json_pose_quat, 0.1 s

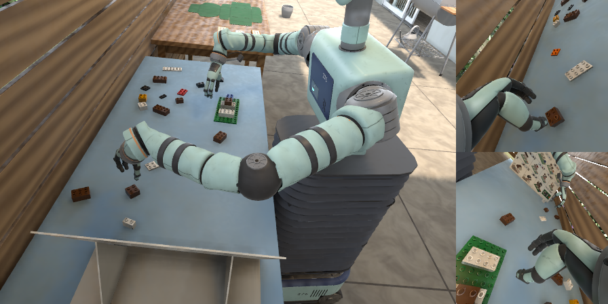R 410 -304 847, -2 -1 -100, 51 86 -2, 42, tips 13 12 104, 18 67 105, 3 66 105. L 662 134 828, 0 0 -100, -71 70 0, 40, tips 13 -13 104, 18 -66 105, 3 -66 105. Base. Camera 485 764 1448, -11 -75 -65, -99 8 9
{"right": {"position": [0.410, -0.304, 0.847], "rotation": [0.008, -0.263, -0.965, 0.008], "gripper": 0.042, "thumb": [0.013, 0.012, 0.104], "index": [0.018, 0.067, 0.105], "middle": [0.003, 0.066, 0.105]}, "left": {"position": [0.662, 0.134, 0.828], "rotation": [0.000, -0.385, 0.923, 0.000], "gripper": 0.040, "thumb": [0.013, -0.013, 0.104], "index": [0.018, -0.066, 0.105], "middle": [0.003, -0.066, 0.105]}, "base": [0.000, 0.000, 0.000]}

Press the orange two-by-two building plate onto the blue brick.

{"right": {"position": [0.436, -0.286, 0.850], "rotation": [0.009, -0.334, -0.943, 0.008], "middle": [0.003, 0.067, 0.105]}}
